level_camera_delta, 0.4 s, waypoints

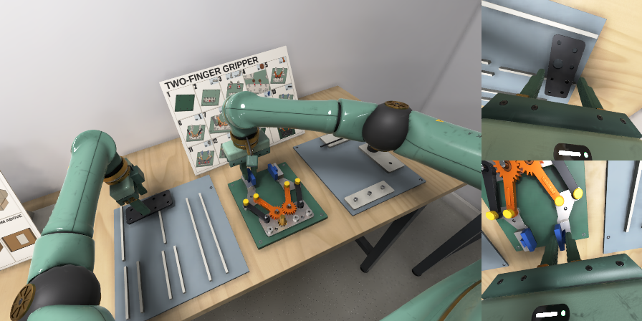R -25 495 425, 0 100 -1, -92 0 -38, 16. L -326 513 366, 10 99 4, -39 0 92, 64. Base. Camera 556, -7 72 69, 99 10 0

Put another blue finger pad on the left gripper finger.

R500515500500500500484 L501499500500500500500 B500501500
